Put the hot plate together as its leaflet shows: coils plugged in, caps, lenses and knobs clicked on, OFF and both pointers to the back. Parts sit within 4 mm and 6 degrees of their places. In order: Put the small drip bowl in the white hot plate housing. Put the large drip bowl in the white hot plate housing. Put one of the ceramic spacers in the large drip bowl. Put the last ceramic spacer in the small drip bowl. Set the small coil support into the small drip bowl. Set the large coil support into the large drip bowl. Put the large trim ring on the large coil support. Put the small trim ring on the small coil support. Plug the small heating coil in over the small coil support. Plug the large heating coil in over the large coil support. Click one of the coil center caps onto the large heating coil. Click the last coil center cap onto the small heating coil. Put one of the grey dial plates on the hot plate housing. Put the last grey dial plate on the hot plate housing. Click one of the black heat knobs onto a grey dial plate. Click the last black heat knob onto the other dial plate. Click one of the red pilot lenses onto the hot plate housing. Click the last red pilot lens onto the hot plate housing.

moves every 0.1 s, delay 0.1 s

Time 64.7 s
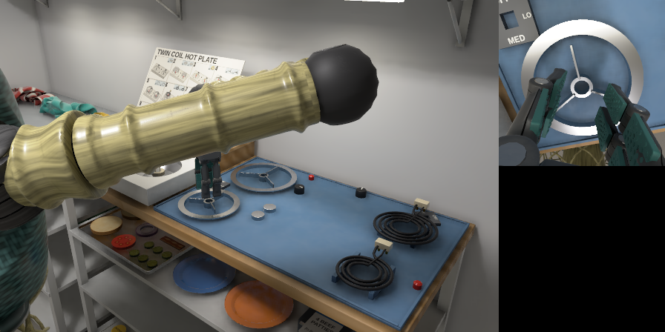C524 R477629506500600500536500407046e536537408

R500514501
R500516501
R500515500
R499512500
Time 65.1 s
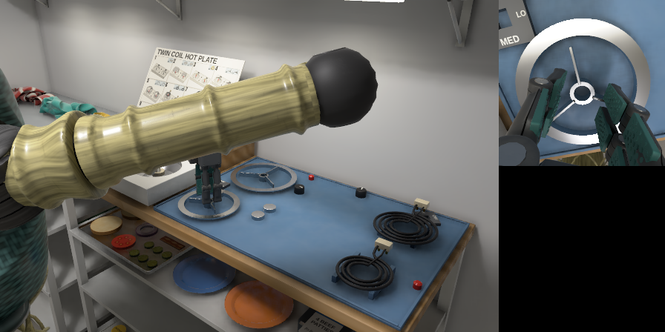C524 R477635507500600500536500407046e536539410

R499508500e501508503
R500504500e501505500
Re500501500
hold
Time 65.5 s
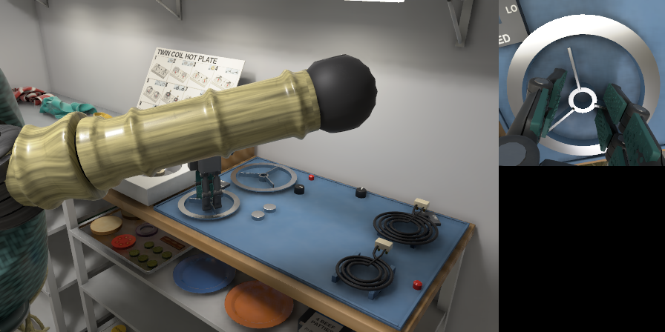C524 R477639507500600500536500407046e537541410

hold
R499500500500501500460
R499500500500501500460
R500500500500500500460
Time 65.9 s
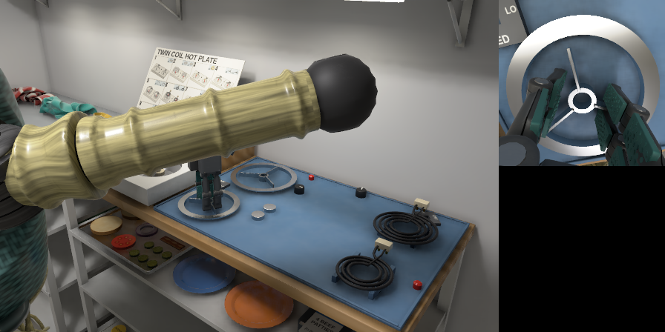C524 R477639507500600500535500406036e537541410

R500499500500500500471
R500498500
R499490501
R498480501
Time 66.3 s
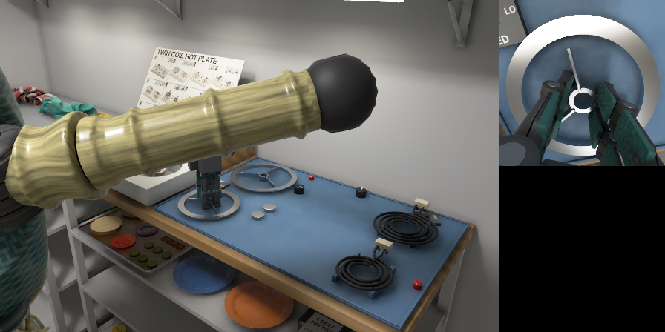C524 R477638507500600500535500406029e537540410

R494470504e496487500
R488466510e495485508
R478472520e492483526
R469482527e490484539
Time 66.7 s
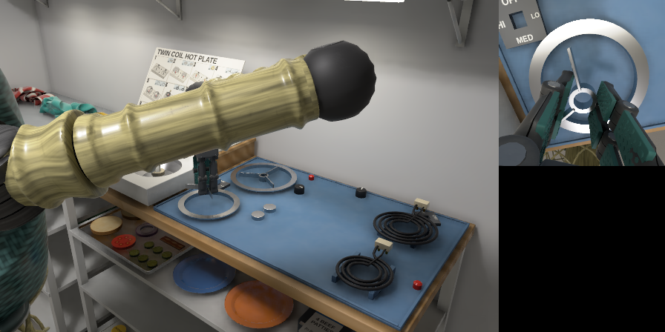C524 R472624511500600500535500406029e534533415

R465488531e487487546
R463491532e485489548
R463493532e484492548
R463493532e482493547
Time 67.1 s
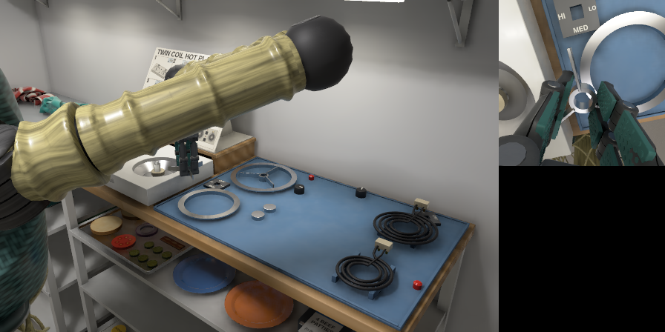C524 R458620524500600499535499406029e528528436

R464493532e480493545
R465494531e479495543
R467498529e480497539
R472503524e483500533
